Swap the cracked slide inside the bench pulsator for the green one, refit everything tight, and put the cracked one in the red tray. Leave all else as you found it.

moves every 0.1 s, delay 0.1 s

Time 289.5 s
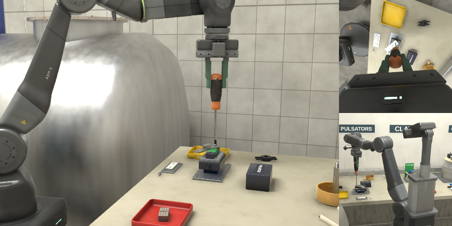C511 R531536528500600501600500504031e439474515

R499496499500496500500
R499495499500477500500
R499497499500455500500
R500499499500445500500
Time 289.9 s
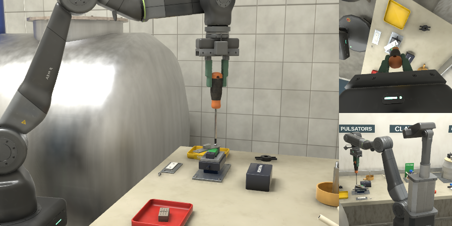C511 R531535528500600501593500538031e440474515

R500499499500443500500
R499499499500443500500
R499499500500443500500
R500499500500443500500
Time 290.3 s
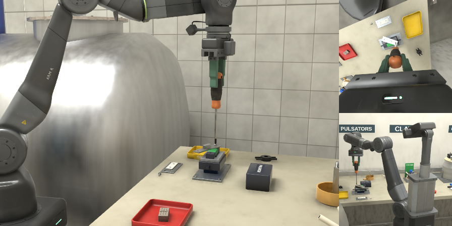C511 R532535528499600501542500591031e440474515

R500499500500443500500
R499499500500443499500
R499499500500443499500
R499499501499443500500
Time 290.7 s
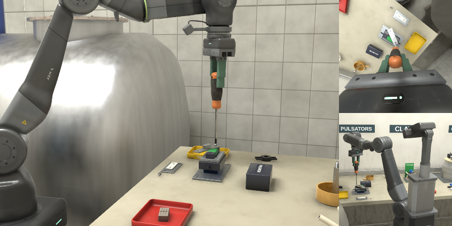C511 R532535529499600500459499591031e441475516

R499499501499443500500
R498499500500443500500
R498498500500443500500
R498499500500443500500
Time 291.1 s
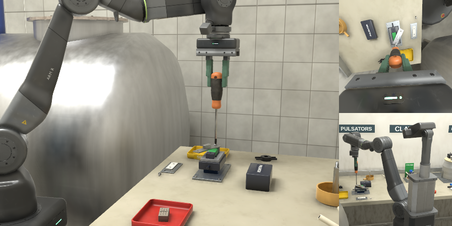C511 R532535529500600499404500529031e440475516

R498499500500443500500
R498499500500443500500
R498499500500443499500
R498499499500443499500
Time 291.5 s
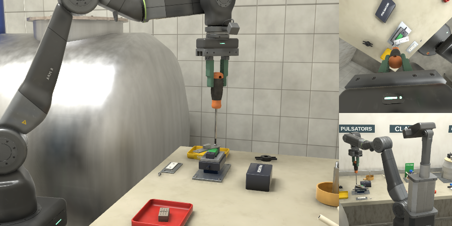C511 R532535529500600500421500438031e440474516

R498498498500443500500
R498499499500443500500
R498500499500447500500
R498501499500467500500
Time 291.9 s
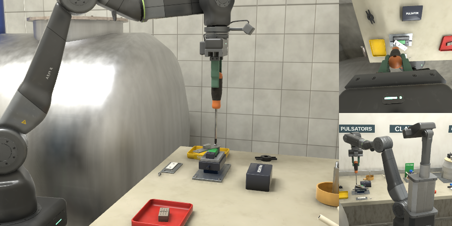C511 R531535529501600500493500400031e439474515

R499503499500492500500
R499503500500522500500
R499501500501545500500
R500501500501555500500
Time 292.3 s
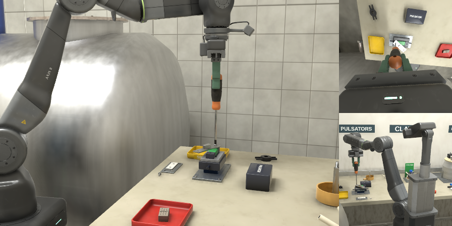C511 R531536529501600500480500402031e439474516

R500501500501558500500
R500501501500558500500
R500501500500558500500
R500501500501558500500
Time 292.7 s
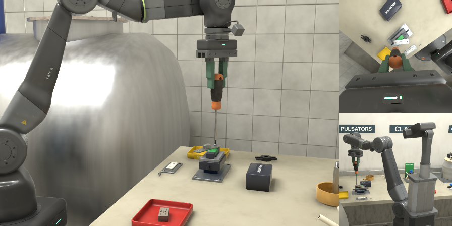C511 R532536529500600499413500450031e440474516

R500501499501558499500
R500501499500558499500
R500501499500558500500
R500501499501558500500
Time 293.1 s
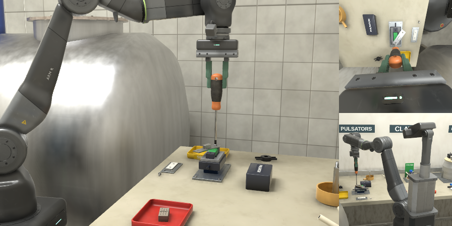C511 R532536529499600499410500543031e441475516

R499501499500558499500
R499501499500558499500
R499501499500558500500
R499501498501559500500
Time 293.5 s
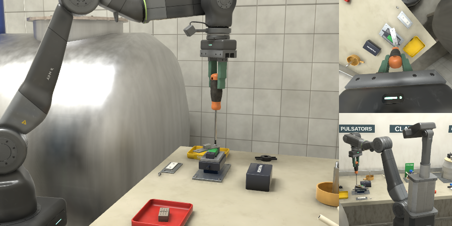C511 R532536529499600500463500593031e441475516

R499501498500559499500
R499501499500558500500
R499501499500558500500
R498501499500558499500
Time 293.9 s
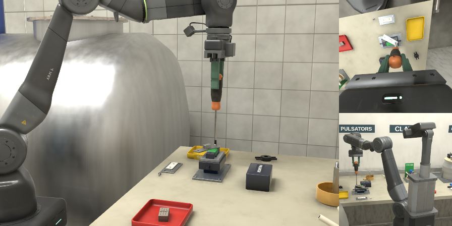C511 R532536528499600501555500583031e441475515

R498501499500558499500
R498501499500558500500
R498501499500554500500
R498501499500535500500
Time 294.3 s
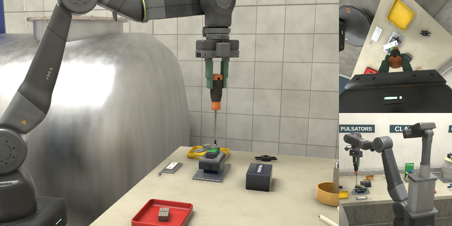C511 R531536528500600501597500524031e440474515

hold
R499501499500503500500
hold
hold
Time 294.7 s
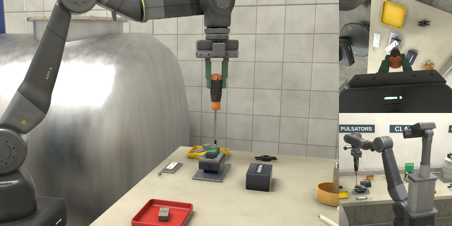C511 R531536528500600501600500504031e439474515

R499498499
R499496499500497500500
R499495499500477500500
R499497499500455500500
R500499499500445500500
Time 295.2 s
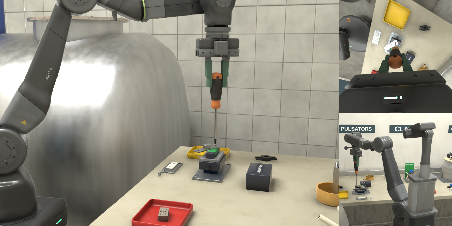C511 R531535528500600501596500527031e439474515

R500499499500443500500
R499499500500443500500
R499499500500443500500
R500499500499443500500
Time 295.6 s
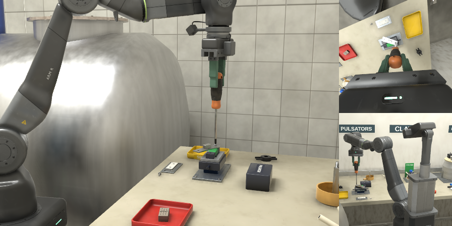C511 R532535528499600501543500590031e440474515

R500499500500443500500
R499499500500443500500
R499499500500443499500
R499499501500443499500
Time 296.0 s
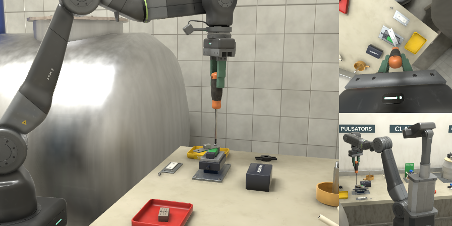C511 R532535529499600500450500587031e440475516

R499499501500443500500
R498499500500443500500
R498499500500443500500
R498498500500443500500
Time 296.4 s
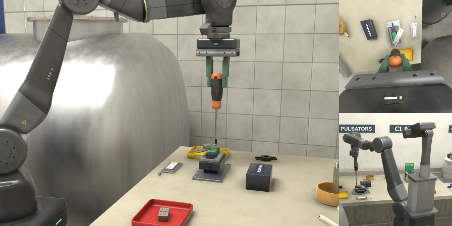C511 R532535529500600500402500519031e440475516

R498499500499443500500
R498499500500443499500
R498499499500443499500
R498499499500443500500
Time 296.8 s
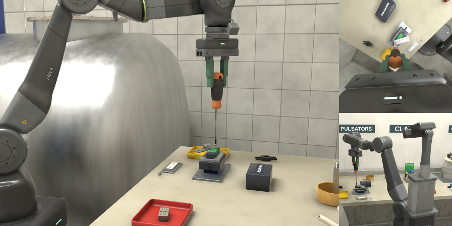C511 R532535529501600500421500438031e439474516

R498499499500443500500
R498499499500443500500
R498499499500447500500
R498501499500466500500
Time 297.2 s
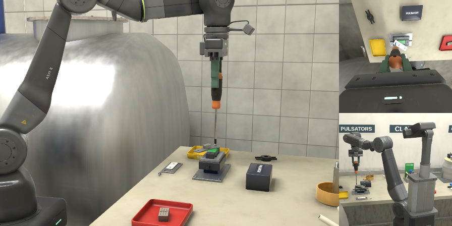C511 R531535529500600500483500401031e439474516

R499504499500489499500
R499503499500506500500
R499501500501515500500
R499501500501519500500
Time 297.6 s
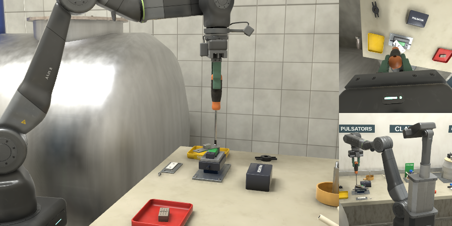C511 R531536529501600500496500400031e439474515

R499501500500520500500
R499501501500520500500
R499501500501522500500
R499501500501535500500
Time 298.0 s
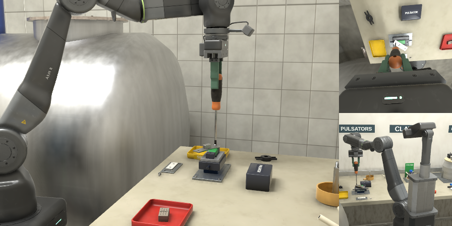C511 R531536529501600499467500405031e439474516

R500501500501550500500
R500501501500556500500
R500501500501558500500
R500501500501558500500
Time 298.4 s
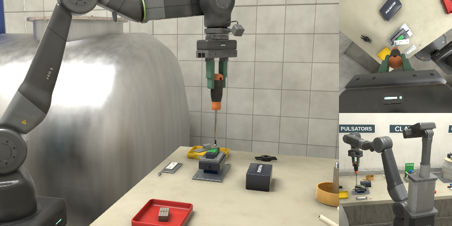C511 R532536529500600499413500450031e440474516

R500501499501558500500
R500501499501558500500
R500501499501558500500
R500501499500558500500
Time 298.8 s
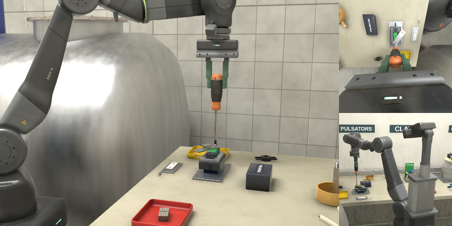C511 R532536529499600500406499533031e440475516

R500501499500558500500
R499501499500559499500
R499501499500559499500
R499501499500558499500
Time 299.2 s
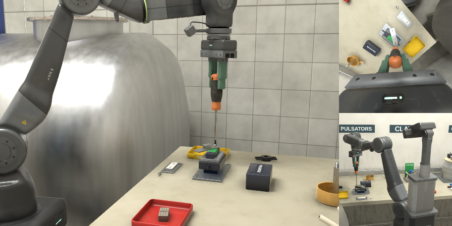C511 R532536529499600500463500593031e441475516

R499501498500558500500
R499501498501558500500
R498501498500558500500
R498501499500558500500
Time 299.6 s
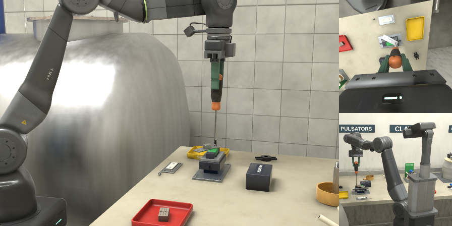C511 R532536528499600501546500589031e441475515

R498501499500558500500
R498501499500558500500
R498501500500554500500
R498501500500535500500
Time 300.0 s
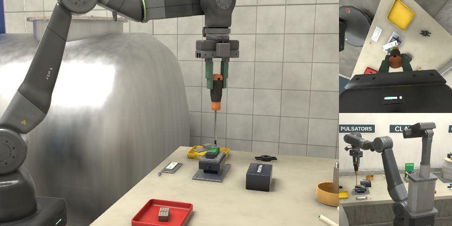C511 R531536528500600501597500524031e440474515

hold
hold
R499501499
R499500498500500500500
R501495493499495500500
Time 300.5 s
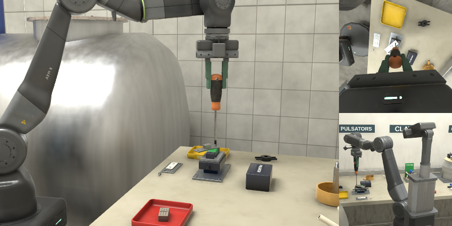C511 R531536528500600501600500504031e439474515

R503490484498488500500
R507489466495474499500
R510493452493461499500
R512500444492455502500
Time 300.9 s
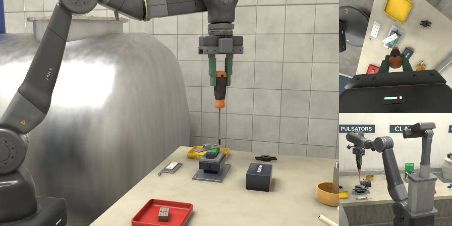C511 R534533518501600497594500533031e441474513

R512507443491453505500
R512512443492452508500
R512513442492451510500
R512514442493451512500
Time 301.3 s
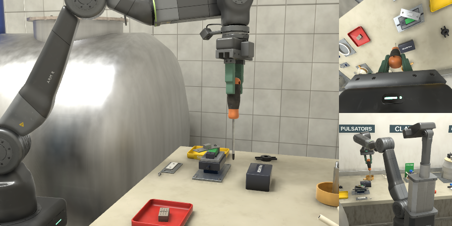C511 R540537494499599486550513586031e447477508

R511515443494452513500
R511515443495452515500
R512514443495452516500
R513514444496453517500
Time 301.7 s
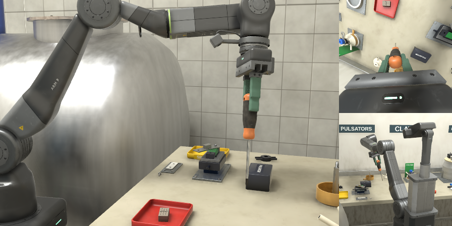C511 R545543469493596475477523595031e457484501

R512514444497453518500
R512514444498453519500
R511514447498456519500
R508517459498467515500
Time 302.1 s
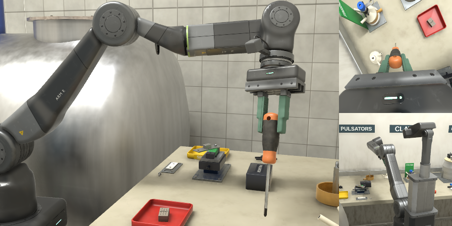C511 R552551442488592463413508549031e471497490

R506520476499478509500
R506522501500489504500
R508524521500496502500
R509527532
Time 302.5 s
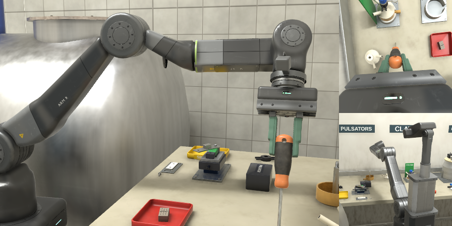C511 R555559439487590458405500530031e475501489

R510535534
R509539530
R507539528
R505540523
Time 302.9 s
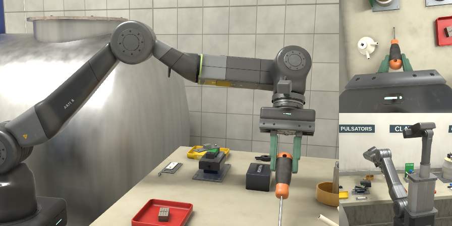C511 R559574452486590459405499530032e478505496

R504540518
R503535512502501499500
R502528508
R500521506
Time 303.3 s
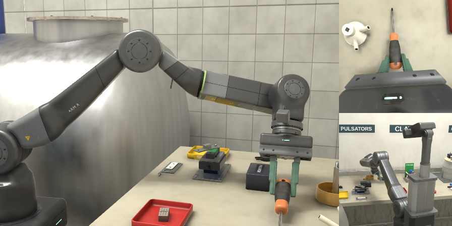C511 R561588457486590458405500530032e481509498

R500516504
R500509502
hold
hold
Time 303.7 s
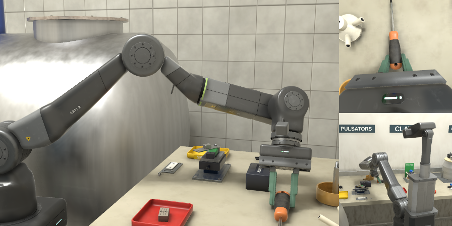C511 R561593459486590458405500530031e483512499

R499499500500500500500
hold
hold
hold
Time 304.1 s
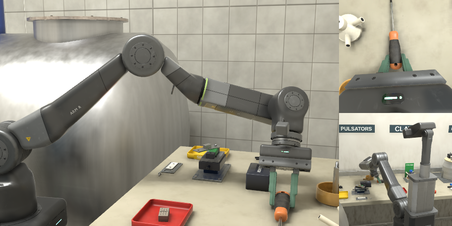C511 R561593459486590458405500530031e483512499

R499499500500500500524
hold
hold
hold
hold
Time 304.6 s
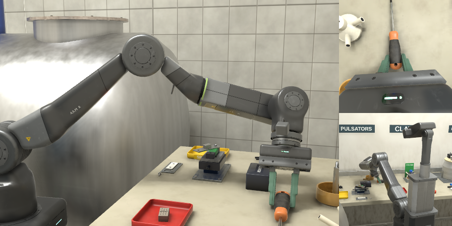C511 R561593459486590458405500530043e483512499

hold
hold
hold
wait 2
R499499499502500499500
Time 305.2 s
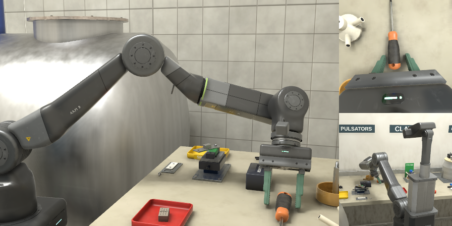C511 R561593459486590458405500530055e483512499

hold
R499499499501500499500
hold
hold
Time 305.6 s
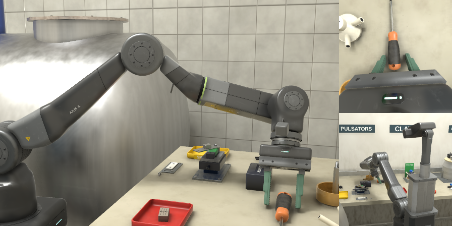C511 R561593458487591460405500530055e483511498

R499489500
R498480502501502498500
R493476511502513492500
R489478519504525486500
R487482524506532482500
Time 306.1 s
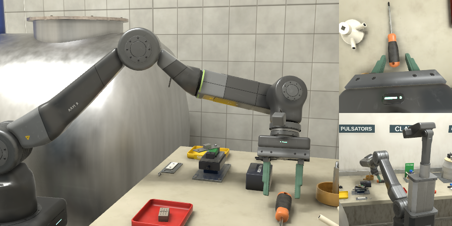C511 R560587460489592462408504538055e480506499

R486488525507536481500
R485490526508538482500
R486490526509538483500
R486490526510539485500
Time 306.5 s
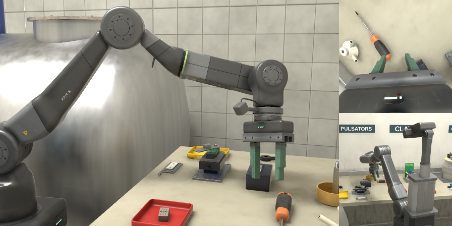C511 R554580472500597476449520584055e466491501

R486491525511539486500
R486490525512539487500
R486489525513539488500
R486490525514539490500
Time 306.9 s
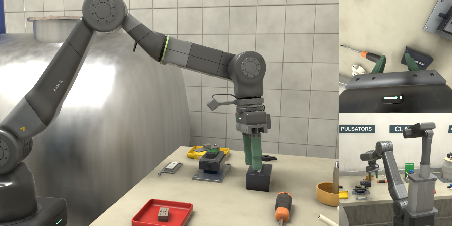C511 R548576484510599490508509599055e455482502

R487490524515539492500
R487490524516539493500
R487490524517539494500
R486489524518539495500
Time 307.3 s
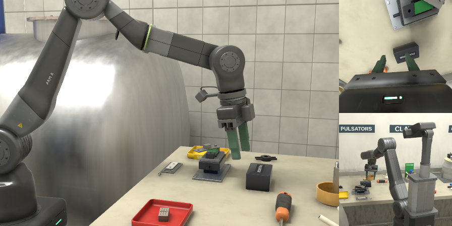C511 R543573493519598502556488582055e448477503

R486489524518538497500
R486490524519538498500
R487491524520538499500
R487492524521537500500
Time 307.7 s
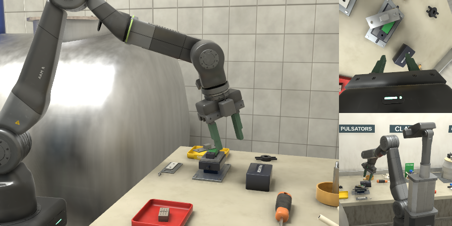C511 R537569504529595514589468532055e437472504

R487494524522537502500
R486496523522537504500
R486498523522536505500
R486498523523534506500
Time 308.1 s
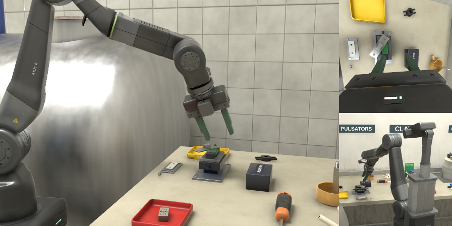C511 R532566514538589524590471469055e429468505

R487498521522532506500
R490498516518526505500
R493499512513518504500
R496499506507509503500
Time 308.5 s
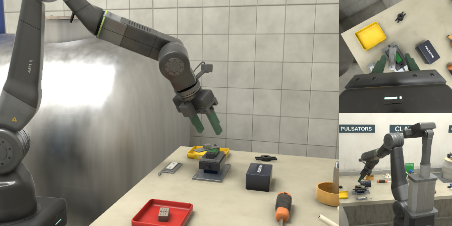C511 R527566523544584532567494426055e422466505

hold
hold
hold
hold
R500505500500500500478
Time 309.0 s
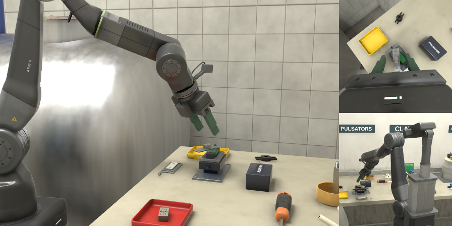C511 R526566524544583534560501420055e422466505

R500511500
R500517500
R500519499499501499500
R499516499
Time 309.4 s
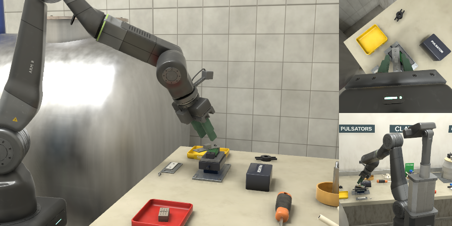C511 R526571524544583534560500420033e424467506

R499511500500500500500
R499505500
hold
hold
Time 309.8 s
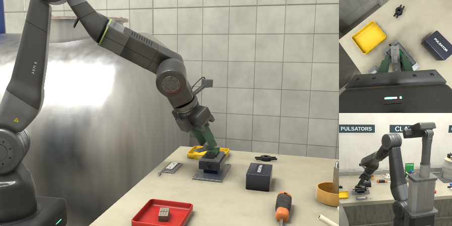C511 R526576524544583533560500420033e427468506

hold
R500500500500500500467
hold
hold
hold
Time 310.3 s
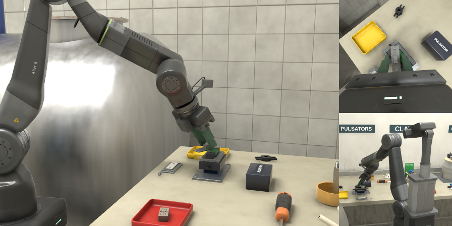C511 R526576524544583533560500420032e427468506

hold
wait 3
R499499499500499500500
R499498499499497502500
R500498499498493502500
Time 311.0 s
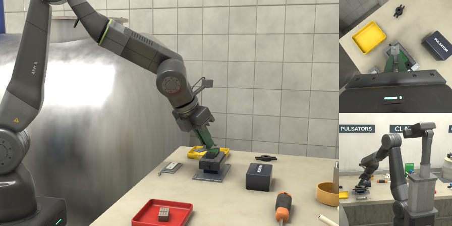C511 R526576524544583533560500420011e428468506

R501498498499489501500
R502498497500486500500
R502498497500484500500
R502499497500484500500
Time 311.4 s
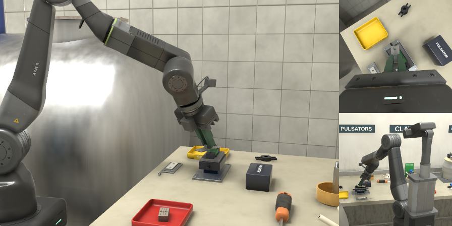C511 R527576524537585538572500430011e431469505

R502499498500484500500
R502499498500484500500
R502499498500484500500
R502499498500485500500
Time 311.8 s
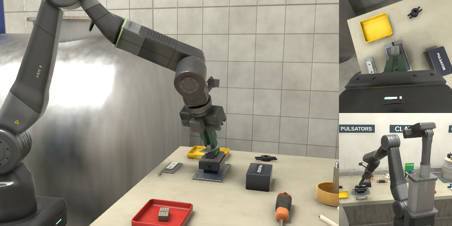C511 R529576523525585546588500452011e438472503

R501499499500488499500
R500499499501491499500
R500499499502494500500
R500499499502497500500
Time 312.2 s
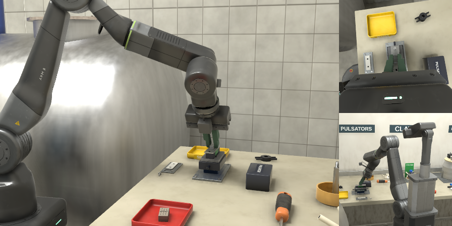C511 R529576522518585550594499467011e441474502

hold
R499499500
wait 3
R499499501
hold
